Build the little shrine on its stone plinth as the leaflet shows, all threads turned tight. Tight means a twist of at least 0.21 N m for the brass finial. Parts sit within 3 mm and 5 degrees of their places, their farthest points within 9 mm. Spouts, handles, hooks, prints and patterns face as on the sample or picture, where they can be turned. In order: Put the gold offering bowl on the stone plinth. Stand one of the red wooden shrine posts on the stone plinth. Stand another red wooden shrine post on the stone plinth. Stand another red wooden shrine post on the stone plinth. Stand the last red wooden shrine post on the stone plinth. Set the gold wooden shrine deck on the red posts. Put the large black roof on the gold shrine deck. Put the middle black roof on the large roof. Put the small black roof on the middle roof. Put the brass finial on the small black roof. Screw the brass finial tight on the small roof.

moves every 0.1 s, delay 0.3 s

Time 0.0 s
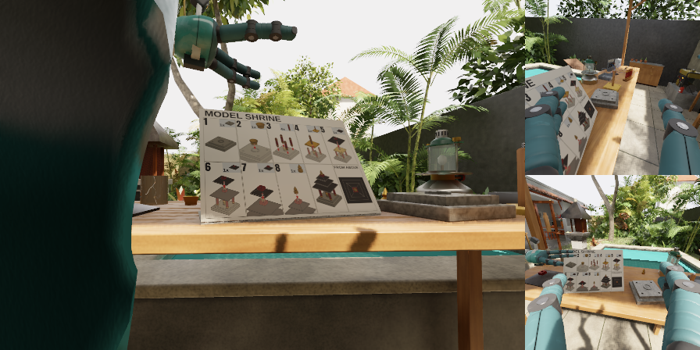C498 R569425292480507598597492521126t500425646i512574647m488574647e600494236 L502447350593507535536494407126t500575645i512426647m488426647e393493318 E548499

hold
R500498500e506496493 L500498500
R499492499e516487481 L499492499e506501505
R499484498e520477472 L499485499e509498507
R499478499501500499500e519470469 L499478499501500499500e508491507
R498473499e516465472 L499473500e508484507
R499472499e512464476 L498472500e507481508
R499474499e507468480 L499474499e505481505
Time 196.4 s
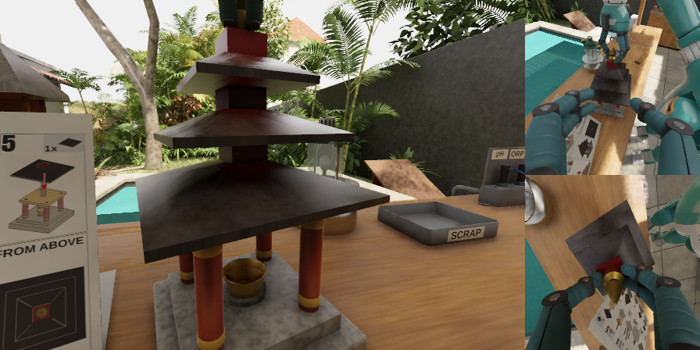C511 R495471315500600500502500400035t500473646i512524646m488527647e569423316 L447452278568553550560500420050t500534645i512467647m488467647e392471195 E458511

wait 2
Rt500508500i500492501m500491500
Rt500512500i500489501m500488500
Rt500512500i500488500m500487500
Rt500503499i500497499m500497499
Rt500505498i500498498m500496498
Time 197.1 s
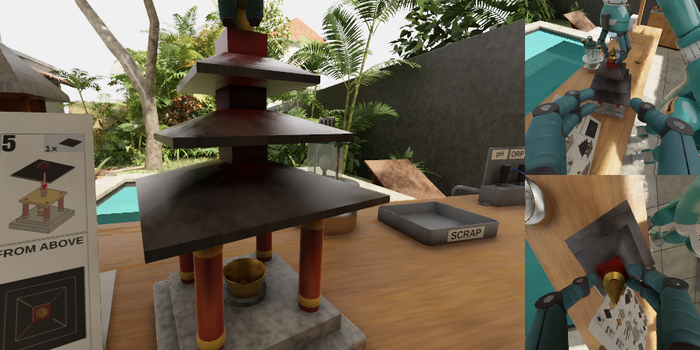C511 R496471315500600500502500400034t500474646i512525647m488525647e570423316 L447452278568553550560500420050t500534645i512467647m488467647e392471195 E458511

R500501501t500507497i500495498m500492497
Rt500508498m500491498
R500500500500501500500t500508498i500494499m500490498e500496498
R500501500500503500500t500509498
R500501500500505500500t500509497i500494498m500489497
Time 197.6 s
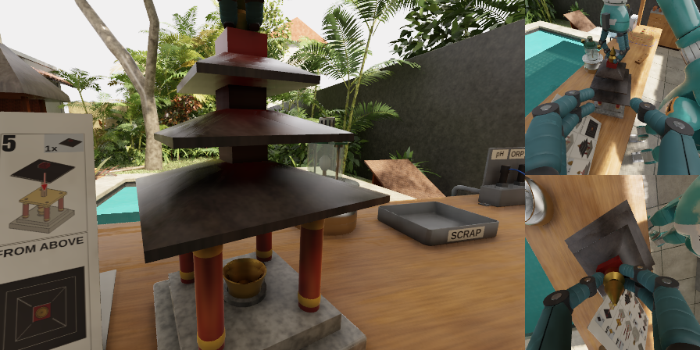C511 R496471315500600500502500400020t500481645i512516646m488520647e570423316 L447452278568553550560500420050t500534645i512467647m488467647e392471195 E458511

R500501500500505500500t500511496i500494498
R500502499i500493498m500488496
R500502499500502500500t500512496m500487496
Rt500513495i500493497
Rt500514495i500492497m500486496
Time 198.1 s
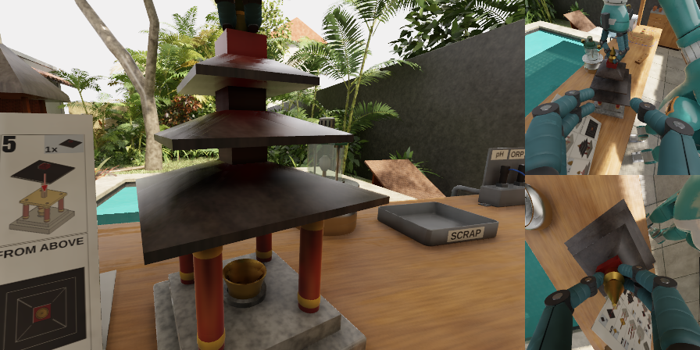C511 R495471315500600500496500400019t500481645i512515646m488520647e570422315 L447452278568553550560500420050t500534645i512467647m488467647e392471195 E458511

Rt500515494i500491497m500486495
hold
Rt500516494i500490497m500484495
R500501500500501499500
R500501500500502499500t500518493i500489496m500483494
R500501500500503500500
R500501500500503500500t500509497i500494498m500491498
Rt500499500i500500501m500499500
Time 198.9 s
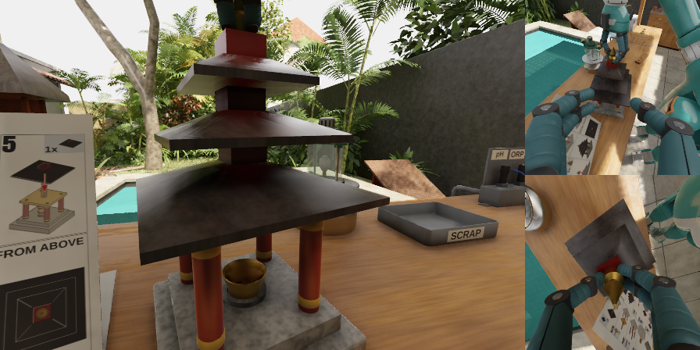C511 R495471315500600500495500400019t500482645i512515646m488519647e569422315 L447452278568553550560500420050t500534645i512467647m488467647e392471195 E458511

R500501500500502500500t500498500i500502500m500501500
Rt500497500i500503500m500503500
Rt500500499i500501500m500501500
Rt500499500i500501500m500502500
Rt500490500i500511500m500510500
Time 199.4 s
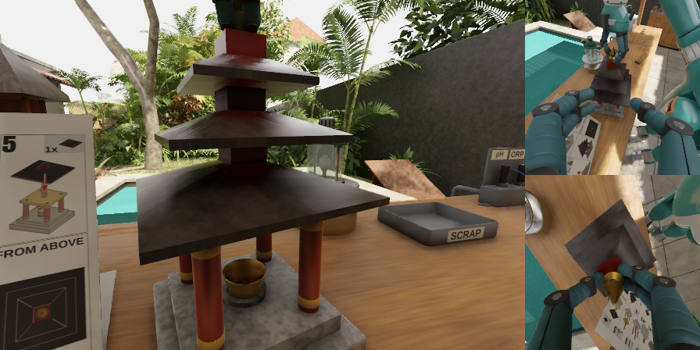C511 R495471315500600500491500400022t500480645i512516646m488521647e570422315 L447452278568553550560500420050t500534645i512467647m488467647e392471195 E458511

Rm500511500
R500500500t500490500i500509500m500511499
R500500500t500497500m500508499
R500498500i500502500m500502500
R500495500t500501500m500497500
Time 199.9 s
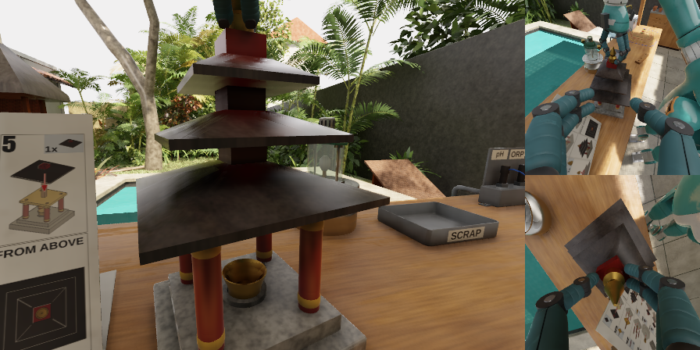C511 R496471315500600500491500400044t500469645i512527646m488532646e570422315 L447452278568553550560500420050t500534645i512467647m488467647e392471195 E458511

R500489500
R499482500m500497500
R499476500
R500473500
R504475502
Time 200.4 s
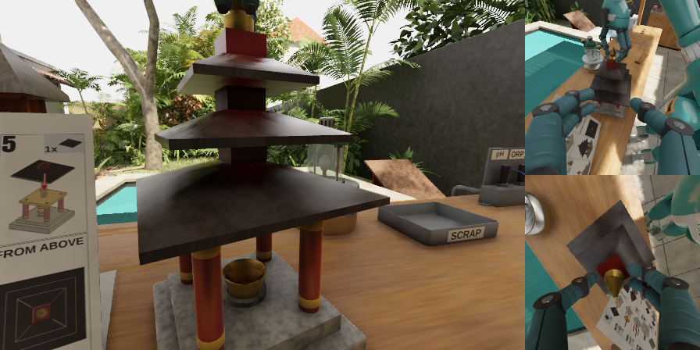C511 R495466315500600500491500400043t500469645i512529646m488530646e569421314 L447452278568553550560500420050t500534645i512467647m488467647e392471195 E458511

R510479505
R519485510
R529491514
R535495517
R535496517
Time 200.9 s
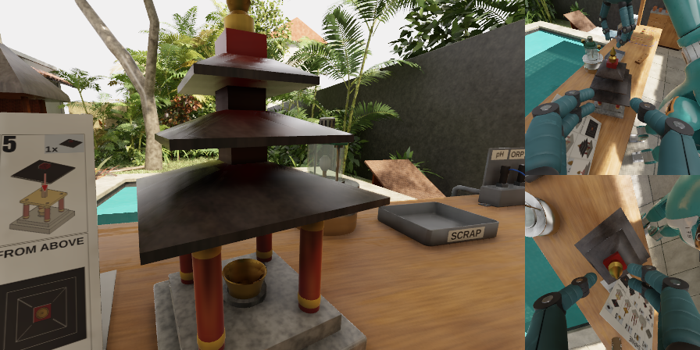C511 R501454318500600500491500400043t500469645i512529646m488530646e571419313 L447452278568553550560500420050t500534645i512467647m488467647e392471195 E458511

R529497514
R518498509e513503497
R509500504
R503500501
hold
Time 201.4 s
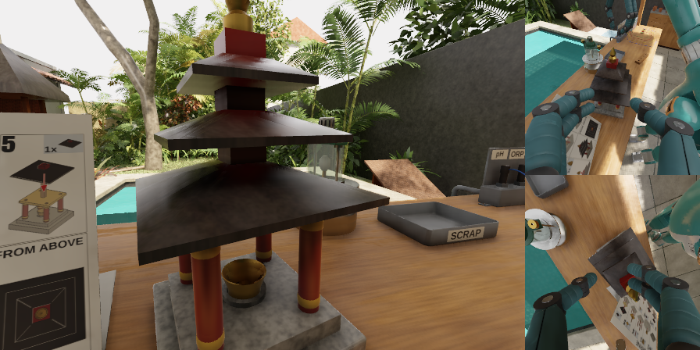C511 R516452325500600500491500400043t500469645i512529646m488530646e583423312 L447452278568553550560500420050t500534645i512467647m488467647e392471195 E458511

hold
hold
hold
hold
hold
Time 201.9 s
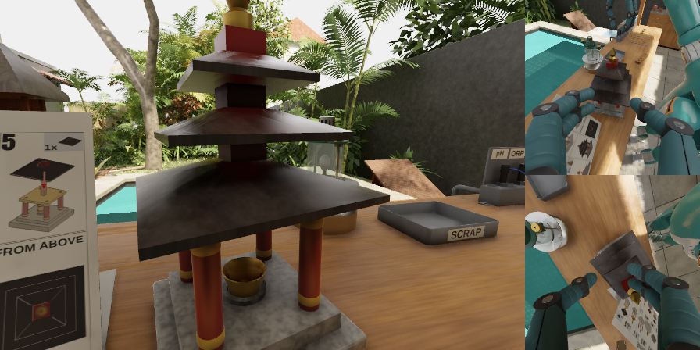C511 R516452325500600500491500400043t500469645i512529646m488530646e584423312 L447452278568553550560500420050t500534645i512467647m488467647e392471195 E458511

hold
hold
hold
hold
hold
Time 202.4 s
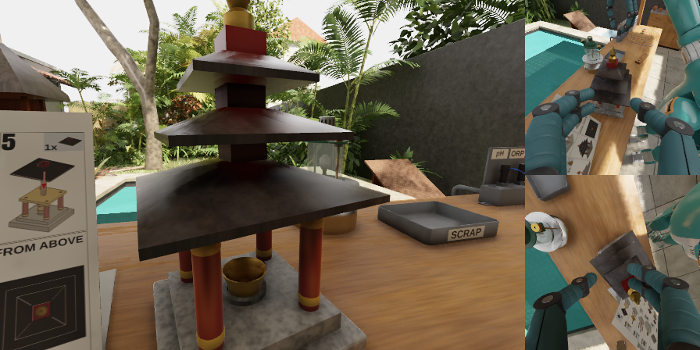C511 R516452325500600500491500400043t500469645i512529646m488530646e584423312 L447452278568553550560500420050t500534645i512467647m488467647e392471195 E458511

done
